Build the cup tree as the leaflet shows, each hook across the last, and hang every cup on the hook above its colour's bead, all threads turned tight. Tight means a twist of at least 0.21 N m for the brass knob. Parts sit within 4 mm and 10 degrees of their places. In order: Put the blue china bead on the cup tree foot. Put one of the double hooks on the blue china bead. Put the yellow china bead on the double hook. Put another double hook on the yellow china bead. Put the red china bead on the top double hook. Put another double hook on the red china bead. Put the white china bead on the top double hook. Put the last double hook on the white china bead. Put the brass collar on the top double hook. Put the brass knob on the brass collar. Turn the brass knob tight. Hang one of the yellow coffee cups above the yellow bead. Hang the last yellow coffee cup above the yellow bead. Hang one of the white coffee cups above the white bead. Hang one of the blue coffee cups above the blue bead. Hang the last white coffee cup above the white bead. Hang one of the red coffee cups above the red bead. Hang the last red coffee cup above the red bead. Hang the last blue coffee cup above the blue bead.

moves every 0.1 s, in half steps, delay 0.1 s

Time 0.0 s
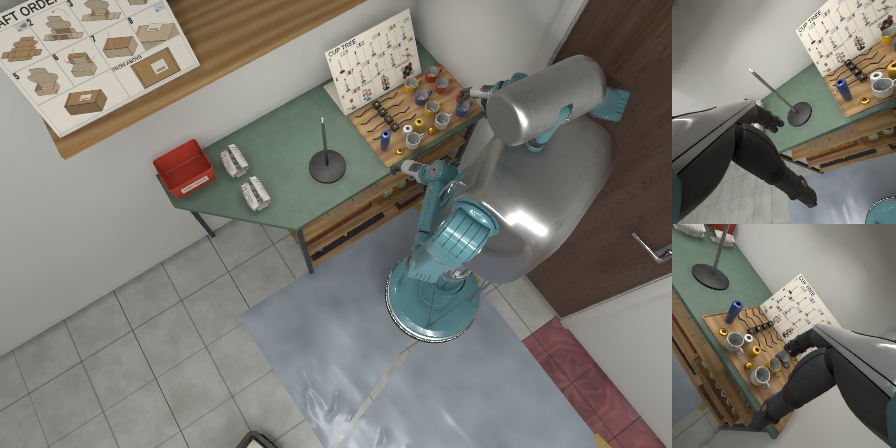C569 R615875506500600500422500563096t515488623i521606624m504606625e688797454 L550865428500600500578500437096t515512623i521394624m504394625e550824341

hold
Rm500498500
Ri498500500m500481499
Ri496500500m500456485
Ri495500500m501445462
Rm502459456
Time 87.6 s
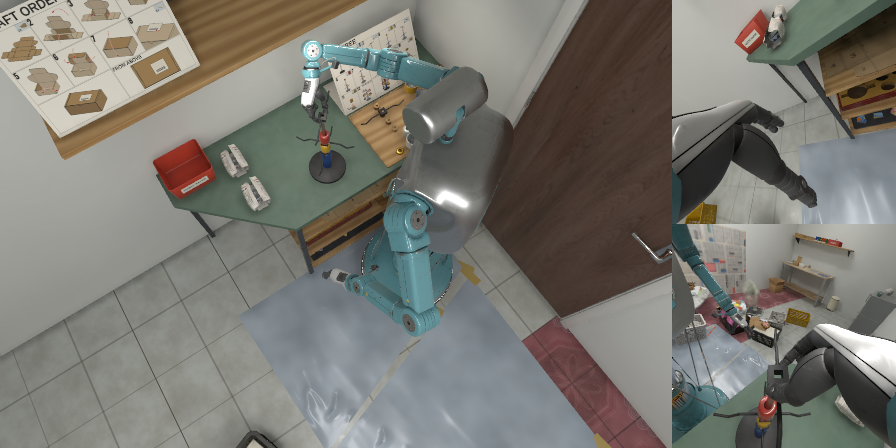C569 R474857488538588473442500418017t515525624i515569625m507545563e536831521 L488946360500600500589500454096t515512623i521394624m504394625e549852308

R500528500t500513497
R500528500
R500528500
R500536500
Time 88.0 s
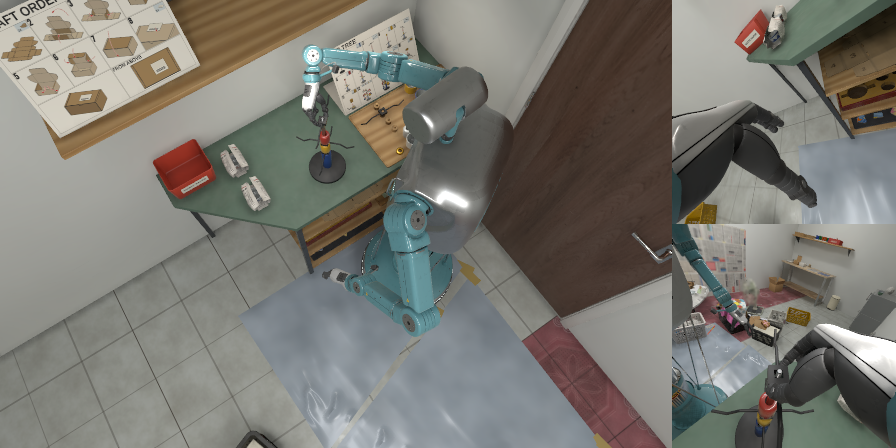C569 R474862488538588473442500418017t515525624i515569625m507545563e536833520 L488946360500600500589500454096t515512623i521394624m504394625e549852308

R500546500
R500556500
R500560500
R500552500
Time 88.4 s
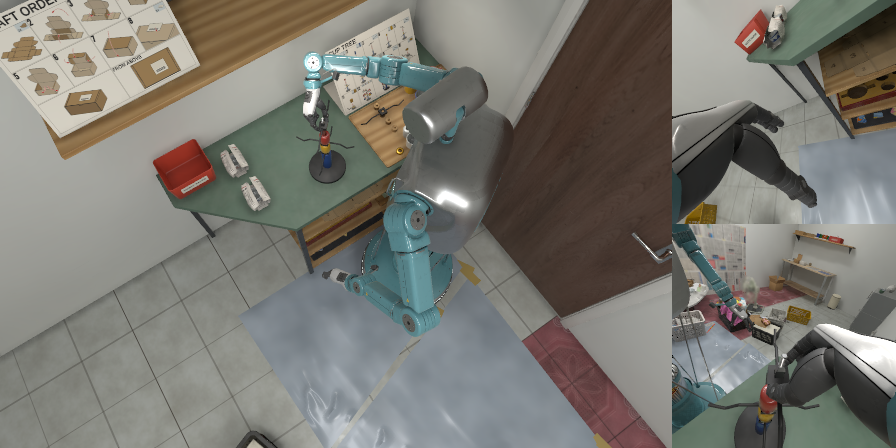C569 R474873488539588473442500418017t515525624i515569625m507545563e537837518 L488946360500600500589500454096t515512623i521394624m504394625e549852309

R500538500
R500526500
R500520500
hold
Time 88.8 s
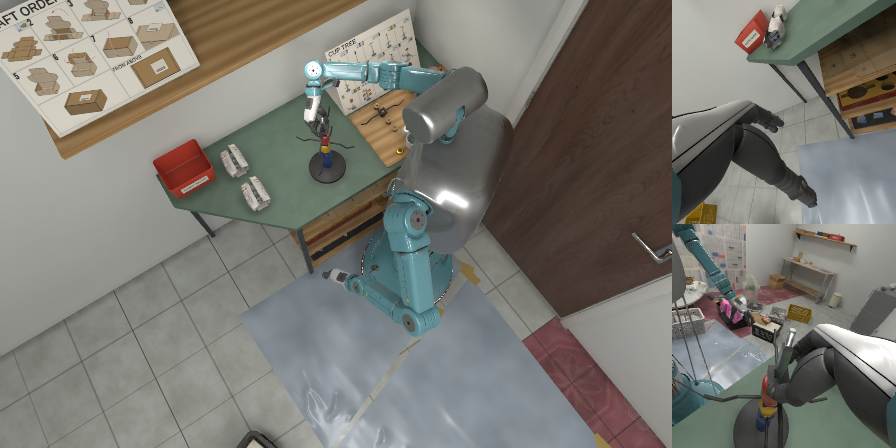C569 R474881488538588473442500418017t515525624i515569625m507545563e537840517 L488946360500600500589500454096t515512623i521394624m504394625e549852309

hold
R500500500
hold
hold
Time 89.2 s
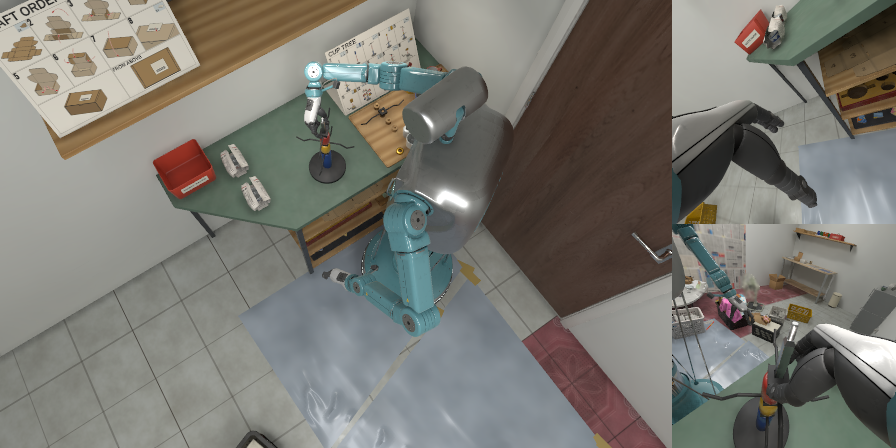C569 R474882488538588473442500418017t515525624i515569625m507545563e537840517 L488946360500600500589500454096t515512623i521394624m504394625e549852309

Rt500506499i501493499
Rt499500500i500499500
Rt500499500i500501500
Rt500499500i500502500
Rt500499500
hold
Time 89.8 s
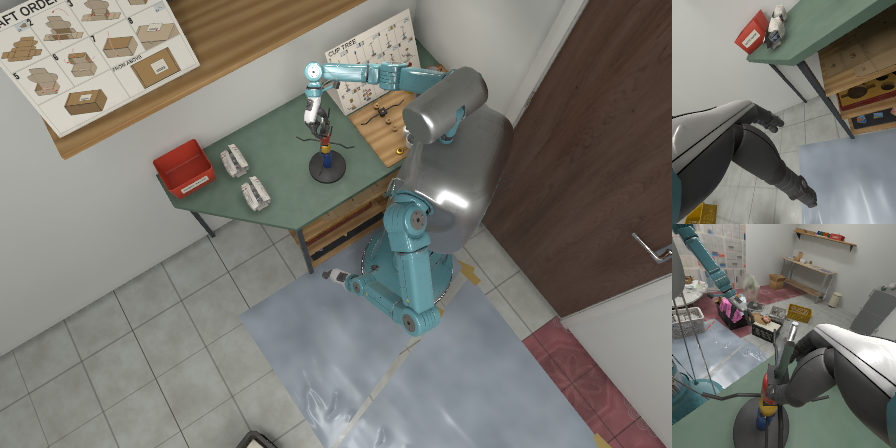C569 R474881488538588473442500418020t514523624i515571626m507545563e537840517 L488946360500600500589500454096t515512623i521394624m504394625e549852309

R497492502t500495500i500504500m500500501
R490478507t500493500i500505500m500499505
R483464511t501495500m500500506
R480452513t501498500m500500506
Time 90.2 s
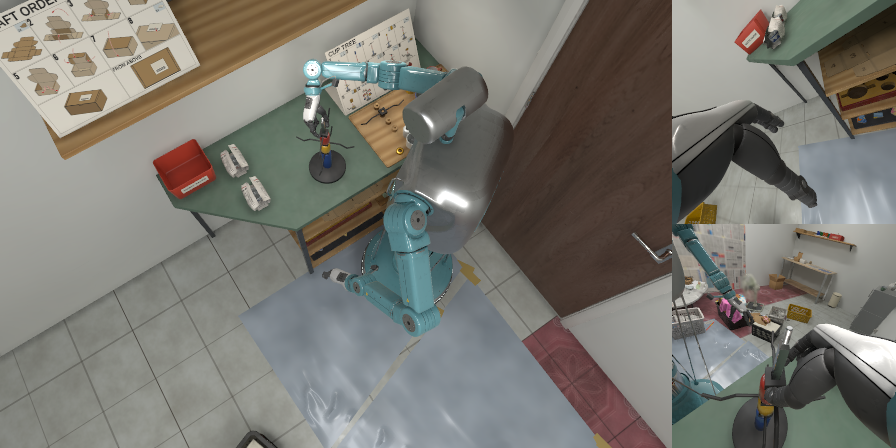C569 R472877489538588473442500418028t515517624i515576626m507545567e535837516 L488946360500600500589500454096t515512623i521394624m504394625e549852309

R481442518t501497500i501503500m500500505
R481432522498502501500t500497500i500504500m500499505
R491430530499506503500i500503500
R505434543499510503500e517472537
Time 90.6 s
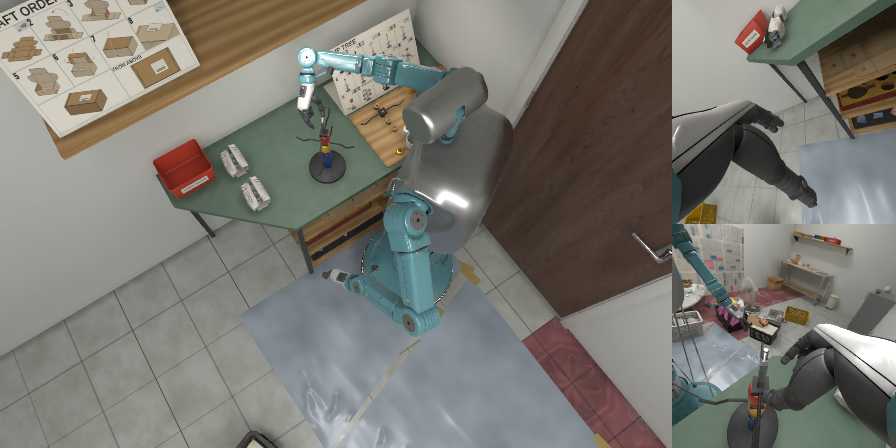C569 R469864493537588471441499419032t515514624i515579626m507544573e532828516 L488946360500600500589500454096t515512623i521394624m504394625e549852309

R529454558498512504500e542494556
R554482570498514504500e570522568
R575510572497514502500e589540571
R587524569497512502500
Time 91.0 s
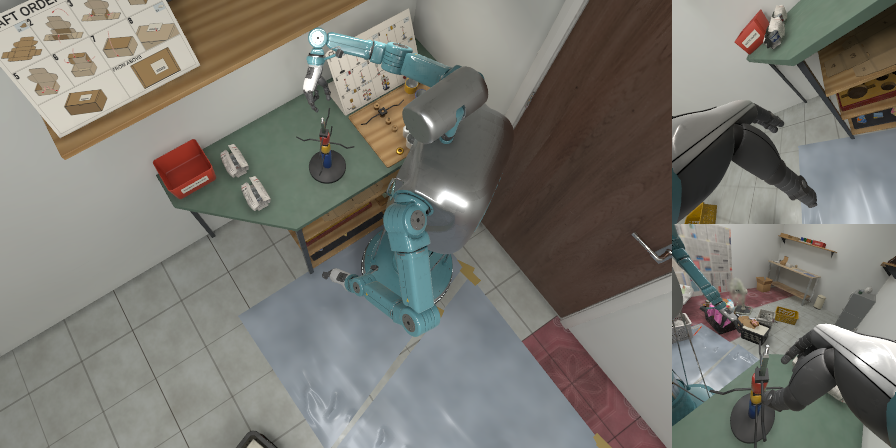C569 R478859507532589467433496426032t515514624i515579626m507544574e545831530 L488946360500600500589500454096t515512623i521394624m504394625e549852309

R592528561497508502500
R596532553
R597534548
R598536542499498498500
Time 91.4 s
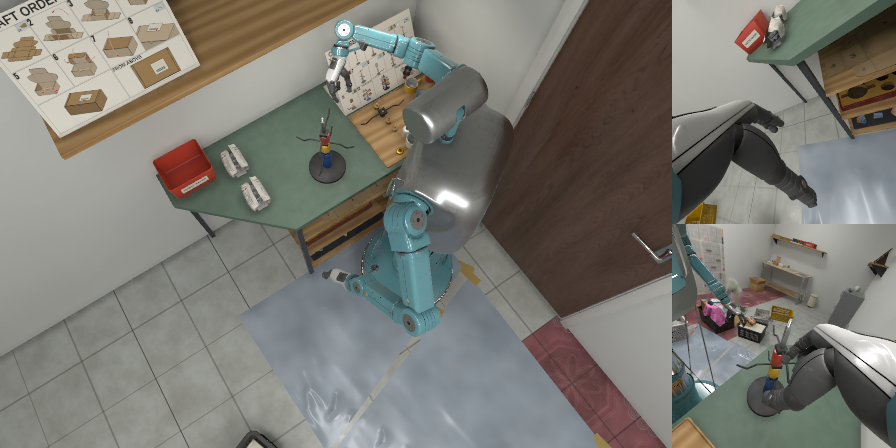C569 R498866518529589465431494428032t515514624i515579626m507544574e566838539 L488946360500600500589500454096t515512623i521394624m504394625e549852308

R598540535498496497500
R598546528498492497500
R597552522499490496500
R593558517499488496500
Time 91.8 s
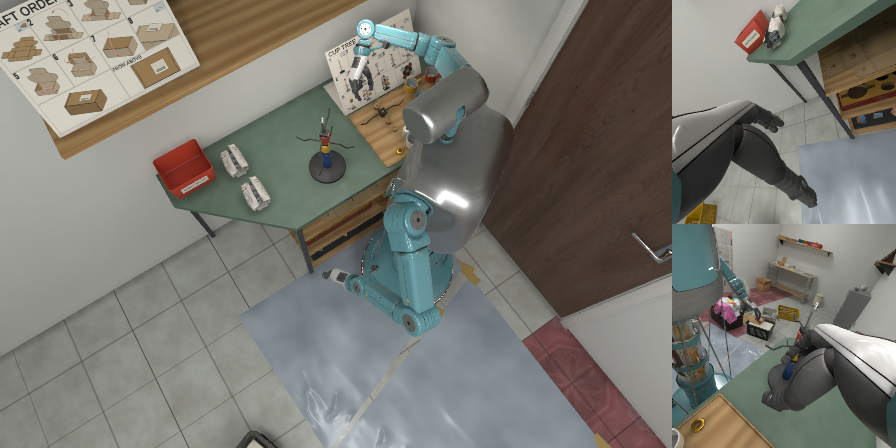C569 R518875525532588466434495425032t515514624i515579626m507544574e584841543 L488946360500600500589500454096t515512623i521394624m504394625e549852309

R590566512499488496500
R585572508499488496500
R582576503501486494500e549500498
R578580501501486494500e541500496
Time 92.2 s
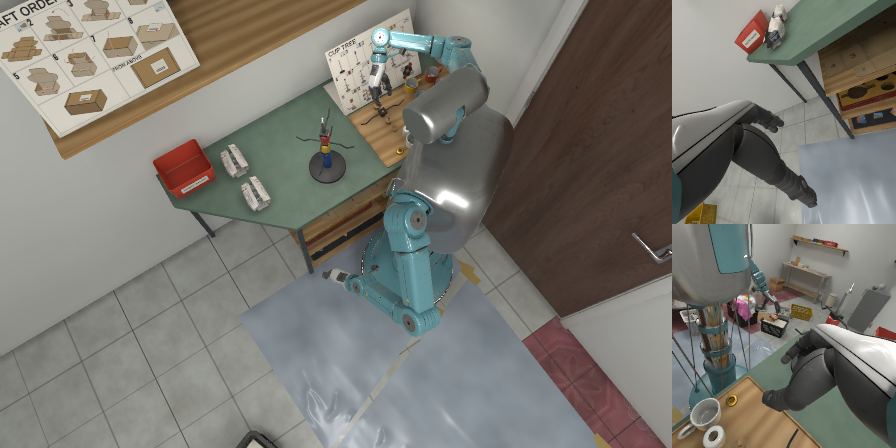C569 R537890527538587469441497420032t515514624i515579626m507544574e597841543 L488946360500600500589500454096t515512623i521394624m504394625e549852309

R574584499499486496500
R570588496499488496500
R564592495501488494500
R557594495501486494500
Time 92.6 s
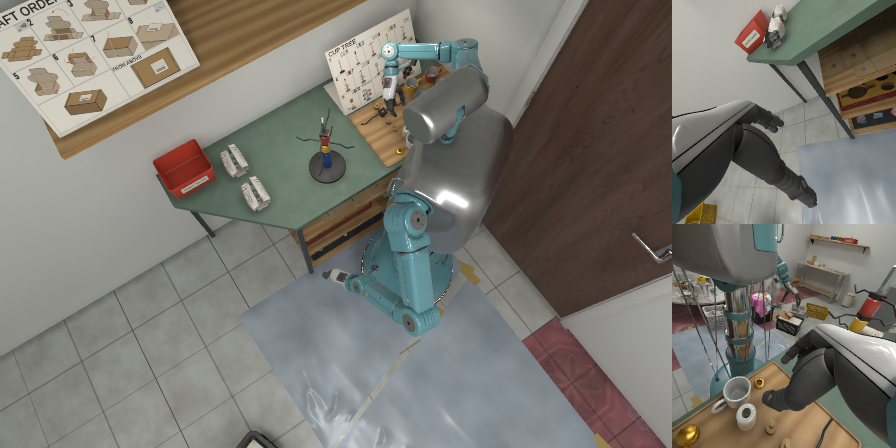C569 R552908526543586472448499415032t515514624i515579626m507544574e603844540 L488946360500600500589500454096t515512623i521394624m504394625e549852309

R547592495501488497500
R534584497501490497500
R522568497
R511548498
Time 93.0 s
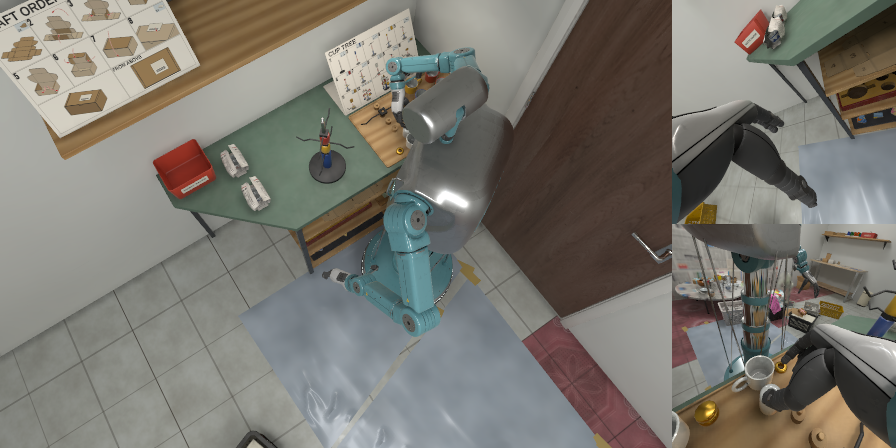C569 R560925526547585475454499411032t515514624i515579626m507544574e601851536 L488946360500600500589500454096t515512623i521394624m504394625e549852309

R504528499
R500512500
hold
hold
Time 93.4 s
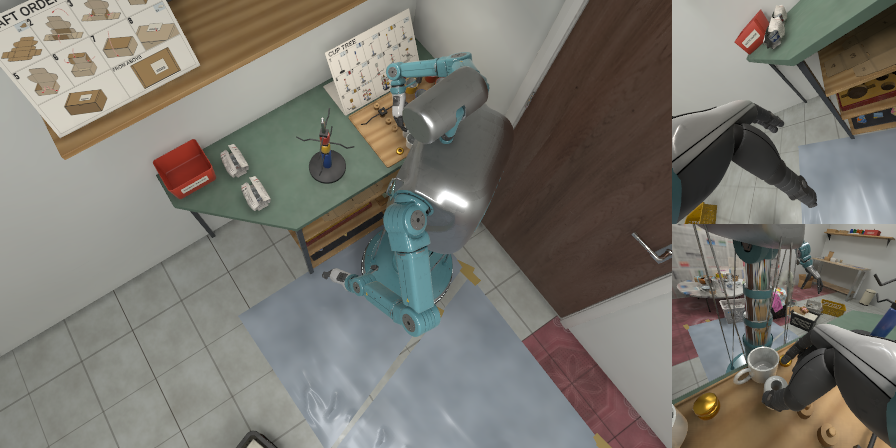C569 R560929526547585476454500411032t515514624i515579626m507544574e600853535 L488946360500600500589500454096t515512623i521394624m504394625e549852309

hold
R498512501500498500500
R497526502
R497536499
R497540499
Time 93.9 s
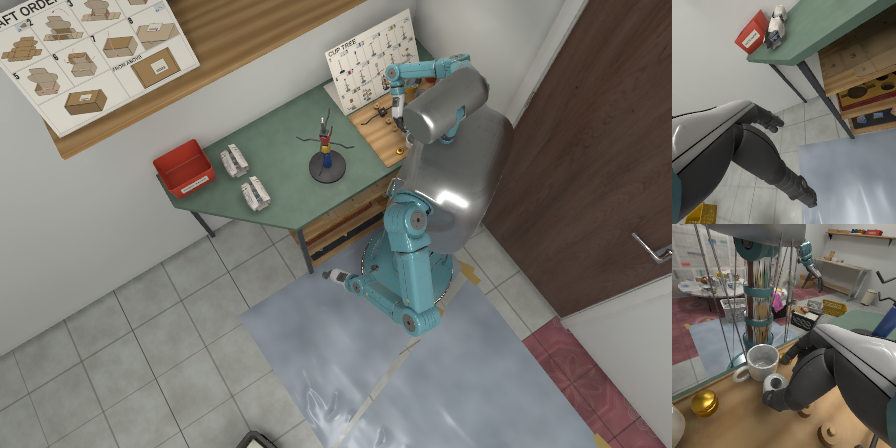C569 R560932526547585476455500411032t515514624i515579626m507544574e596856533 L488946360500600500589500454096t515512623i521394624m504394625e549852309

R500536500502500499500
R500528500
hold
R500504500
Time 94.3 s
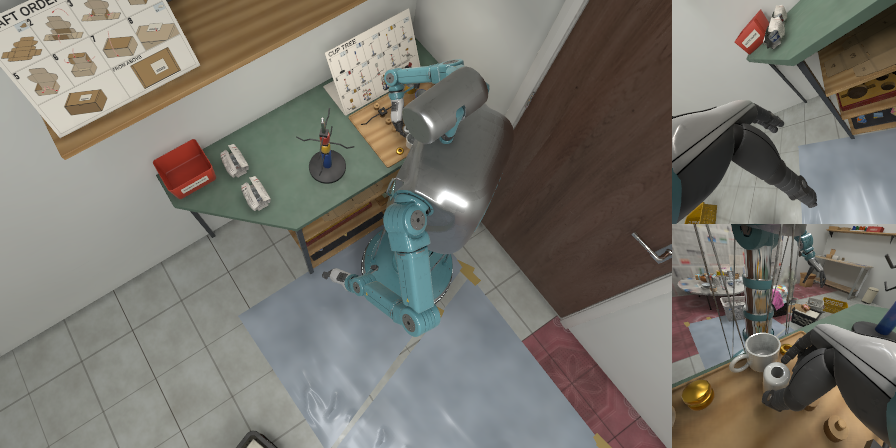C569 R560939526548584476455500411032t515514624i515579626m507544574e592858531 L488946360500600500589500454096t515512623i521394624m504394625e549852309

hold
Rt500506500i500495500
hold
Ri500494500
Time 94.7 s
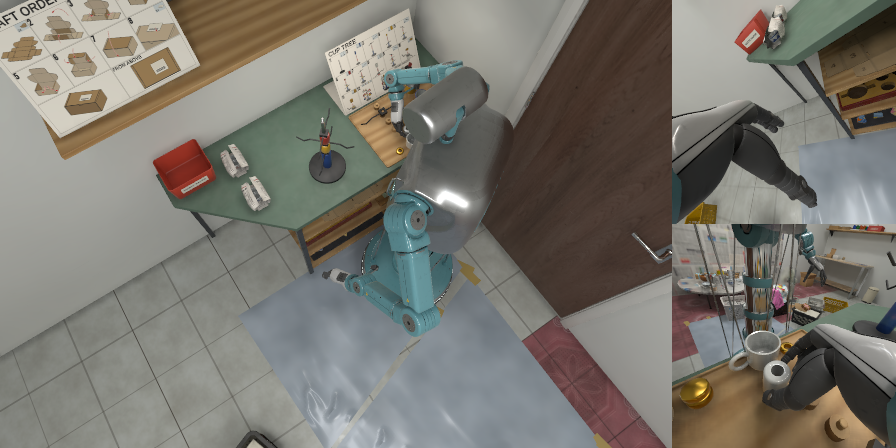C569 R560939526548585476455500411027t515518624i515576626m507544574e593858531 L488946360500600500589500454096t515512623i521394624m504394625e549852309

Rt500504500i500494500
Rt500504500i500494500
Rt500504500i500494500
Rt500500499i500498500
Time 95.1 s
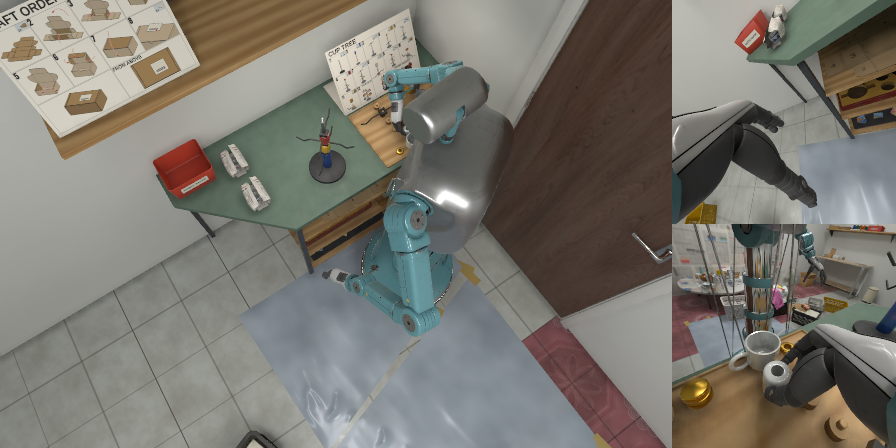C569 R560939526548585476455500411021t515521625i515571626m507544574e593858531 L488946360500600500589500454096t515512623i521394624m504394625e549852309

Rt500505499i501493498
Rt501510498i502489497m500500497
Rt501514498i502487497
Rt501514497m500500497
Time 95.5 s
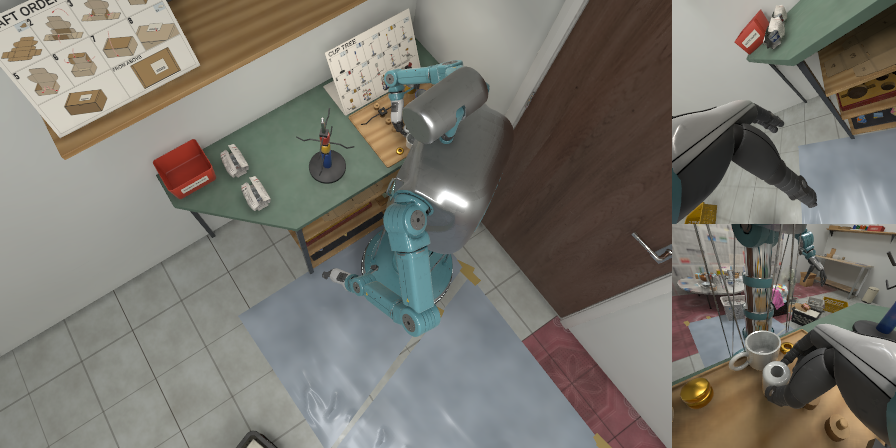C569 R560939526548585476455500411020t515521624i516569625m507544572e593858531 L488946360500600500589500454096t515512623i521394624m504394625e549852309

Rm500500497
Ri501487497m500500497
Rm500500497
hold
R500498500m500500497
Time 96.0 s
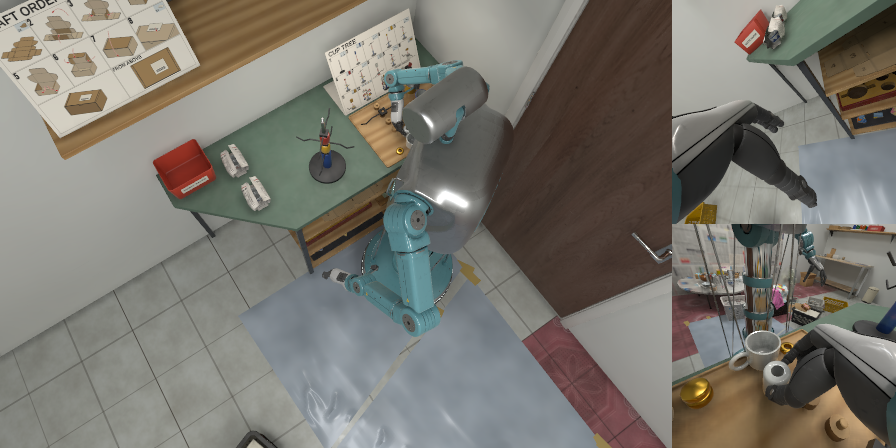C569 R560939526548585476455500411019t515522624i515569625m507544568e593858531 L488946360500600500589500454096t515512623i521394624m504394625e549852309

R498484501
R498466501m500500497
R500444500
R499428498498502501500
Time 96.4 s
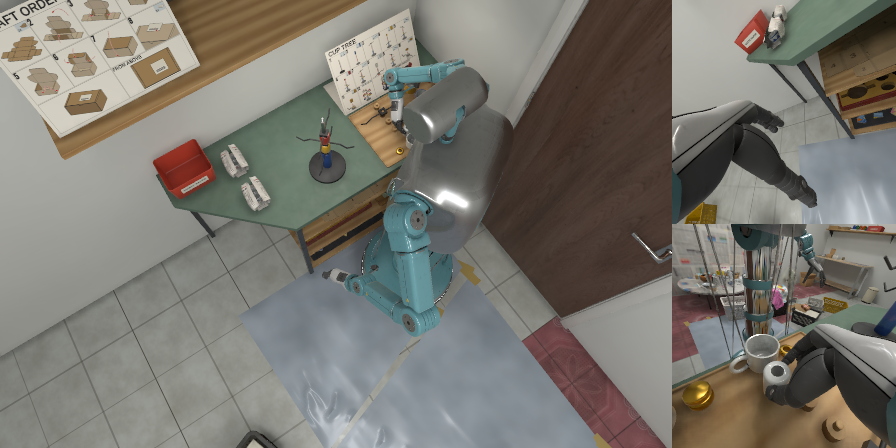C569 R560935526548585477455501411019t515522624i515569625m507544564e597855534 L488946360500600500589500454096t515512623i521394624m504394625e549852309

R489412495498504501500m500501498e537454530
R479400490496506501500
R467396483496506501500
R458398477496508501500
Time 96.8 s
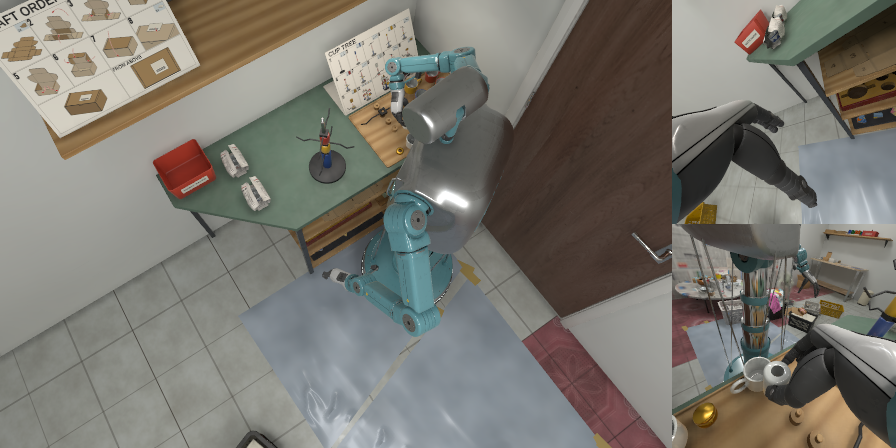C569 R557916524546585474453499412020t515522624i515569625m507545562e603846539 L488946360500600500589500454096t515512623i521394624m504394625e549852309

R449402471494508499500
R442408467493508500500
R435414464494510502500
R431418462494512502500
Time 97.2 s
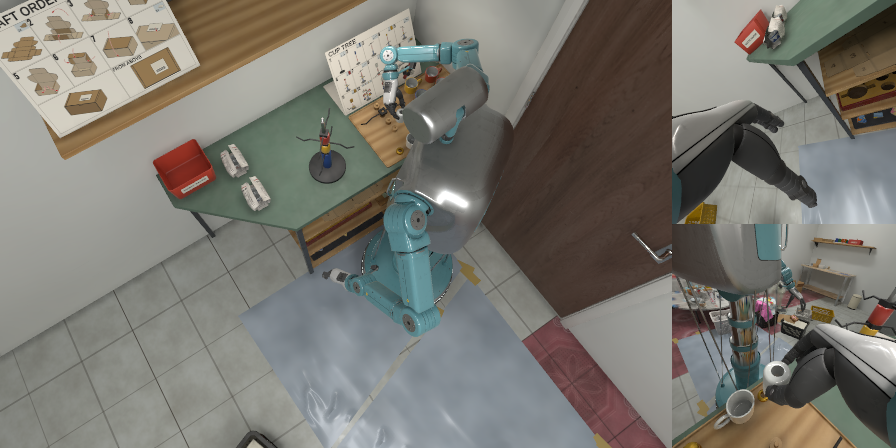C569 R546896518544584469448496415020t515522624i515569625m507545562e601843542 L488946360500600500589500454096t515512623i521394624m504394625e549852309

R430420460494512499500
R429422459494514499500
R426424461497516499500
R424426462499516498500
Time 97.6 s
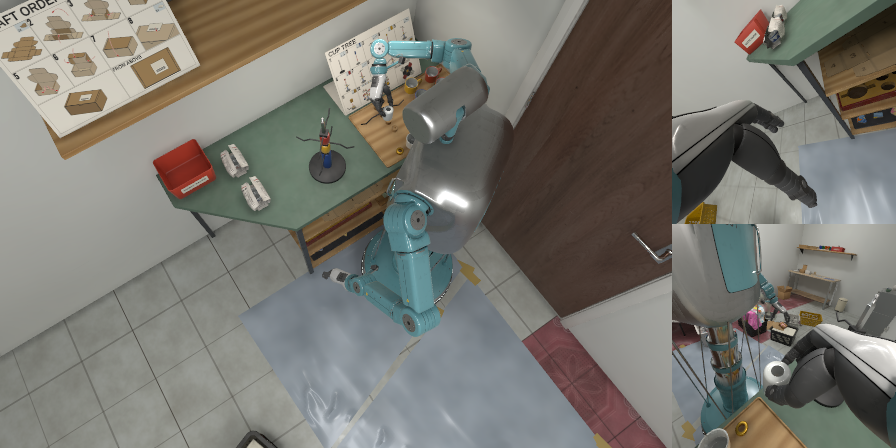C569 R531879509542583462440494420020t515522624i515569625m507545562e592844542 L488946360500600500589500454096t515512623i521394624m504394625e549852308

R416432465502512499500
R410438467502508499500e413490493
R408442468504504499500
R407442469504502499500
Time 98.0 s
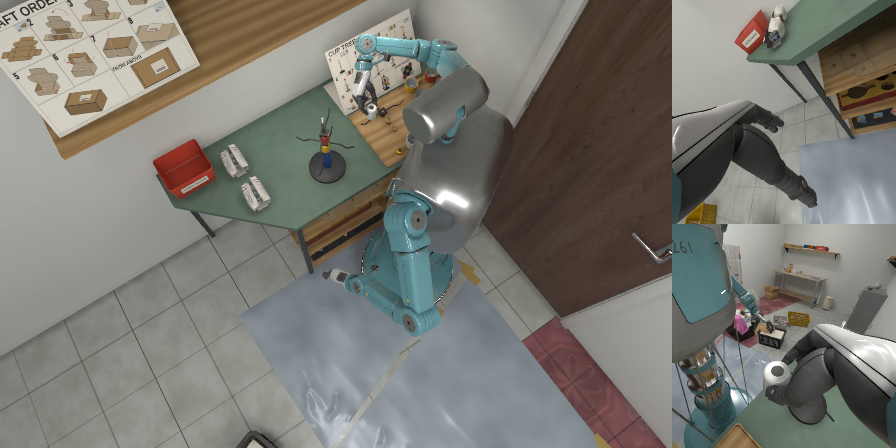C569 R513865502540583460434495425020t515522624i515569625m507545562e574842540 L488946360500600500589500454096t515512623i521394624m504394625e549852309

R406444467504502499500
R406444467
R406446467503502501500
R408450468504502499500
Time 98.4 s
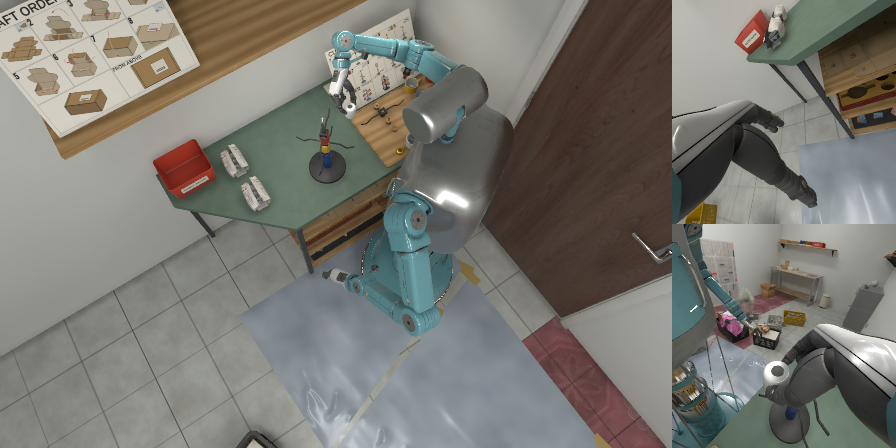C569 R493853495540583462434498425020t515522624i515569625m507545562e553835534 L488946360500600500589500454096t515512623i521394624m504394625e549852309

R417456469
R427468474503500501500
R447484482503500501500
R465496487
